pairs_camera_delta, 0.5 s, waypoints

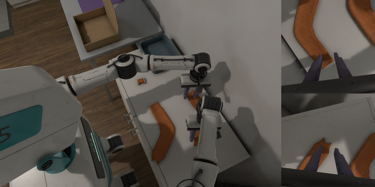R 260 207 786, 7 65 76, -100 4 5, 40. L 255 13 880, 7 51 86, -100 4 6, 39. Base. Camera 855, -5 -43 -90

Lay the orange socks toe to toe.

R: position x=+1 y=+13 z=+23 | L: position x=+1 y=+13 z=+23 | base forward=+0 left=+0 turn_left=+0.0
